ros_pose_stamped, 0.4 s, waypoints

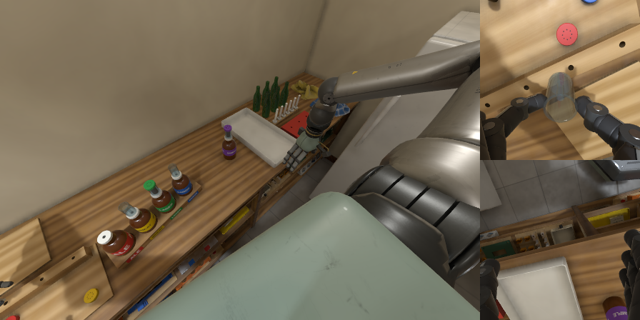R 361 -502 1097, 0 -1 -100, 0 100 -1, 126, tips 0 -75 145, 23 74 147, 0 74 147, -23 74 147. L 498 645 1035, 0 0 -100, 33 95 0, 29, tips 0 25 145, 23 -89 140, 0 -22 146, -23 -87 140. Base. Camera 119 -38 1661, 52 -32 -79, -52 -85 0
right_pose: {position: {x: 0.3605, y: -0.5017, z: 1.0974}, orientation: {x: 0.000, y: -1.000, z: 0.006, w: 0.001}}
right_gripper: {position: 0.1261}
right_thumb: {thumb_x: 0.0000, thumb_y: -0.0753, thumb_z: 0.1451}
right_index: {index_x: 0.0230, index_y: 0.0736, index_z: 0.1467}
right_middle: {middle_x: 0.0000, middle_y: 0.0736, middle_z: 0.1467}
right_ring: {ring_x: -0.0230, ring_y: 0.0736, ring_z: 0.1467}
left_pose: {position: {x: 0.4976, y: 0.6446, z: 1.0346}, orientation: {x: 0.165, y: 0.986, z: 0.000, w: 0.000}}
left_gripper: {position: 0.0291}
left_thumb: {thumb_x: 0.0000, thumb_y: 0.0249, thumb_z: 0.1448}
left_index: {index_x: 0.0230, index_y: -0.0890, index_z: 0.1398}
left_middle: {middle_x: 0.0000, middle_y: -0.0219, middle_z: 0.1461}
left_ring: {ring_x: -0.0230, ring_y: -0.0874, ring_z: 0.1403}
base: {forward: 0.0000, left: 0.0000, turn_left: 0.000}

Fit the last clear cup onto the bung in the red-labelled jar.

right_pose: {position: {x: 0.3605, y: -0.5028, z: 1.0969}, orientation: {x: 0.000, y: -1.000, z: -0.001, w: 0.001}}
left_pose: {position: {x: 0.4951, y: 0.5548, z: 1.0694}, orientation: {x: 0.168, y: 0.986, z: -0.001, w: 0.000}}
left_gripper: {position: 0.0144}
left_thumb: {thumb_x: 0.0000, thumb_y: 0.0142, thumb_z: 0.1418}
left_index: {index_x: 0.0230, index_y: -0.0833, index_z: 0.1427}
left_middle: {middle_x: 0.0000, middle_y: -0.0067, middle_z: 0.1412}
left_ring: {ring_x: -0.0230, ring_y: -0.0807, ring_z: 0.1442}
base: {forward: 0.0000, left: 0.0003, turn_left: 0.000}
